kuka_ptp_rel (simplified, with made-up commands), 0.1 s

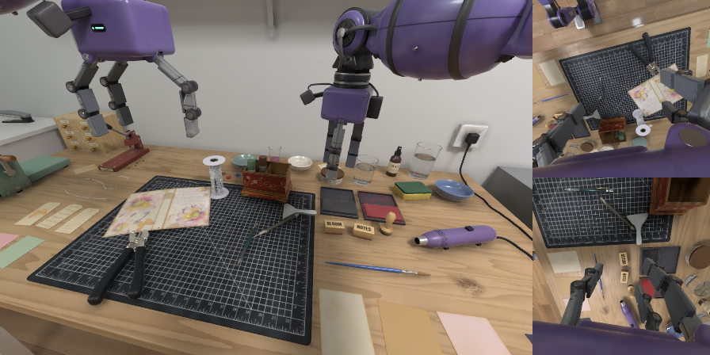R joints 151 49 -104 67 -60 89 -30, 709 -42 206, -1 0 -100, 97 -26 -1, 67. L joints 162 91 -94 102 118 -108 47, 533 267 317, 0 0 -100, 0 100 0, 128. Torso joints 247. Camera 240 19 435, 84 18 -51, 21 -98 0

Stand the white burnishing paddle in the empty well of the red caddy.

R: PTP_REL {A1 -0.39, A2 -2.32, A3 -1.10, A4 -3.42, A5 0.68, A6 0.11, A7 10.15}
R: GRIP(54.1)
L: PTP_REL {A1 0.05, A2 -0.02, A3 0.02, A4 -0.05, A5 0.02, A6 -0.06, A7 0.00}
